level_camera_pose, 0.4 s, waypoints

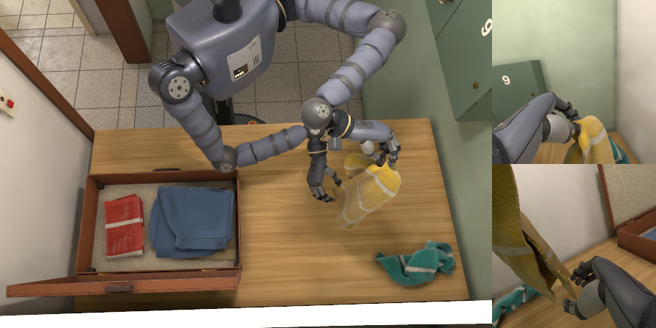R 271 1225 358, 66 56 -50, -60 0 -80, 35, tips 15 22 125, 21 73 125, 4 71 125, -12 72 122, -28 73 109. L 324 885 336, 44 77 -46, -90 38 -22, 0, tips 15 -45 123, 23 -58 126, 10 -60 128, -12 -49 122, -27 -51 110. Base. Camera 1402, -2 94 35, 100 2 0
R568806340566556450440500420035t500500500i500500500m500500500r500500500l500500500 L581721334544577454410538478000t500500500i500500500m500500500r500500500l500500500 B500500500

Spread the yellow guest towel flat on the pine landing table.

R568806340566556450440500420022t500507500i500494500m500492500r500492500l500492500 Lt507460473i496525487m496520490
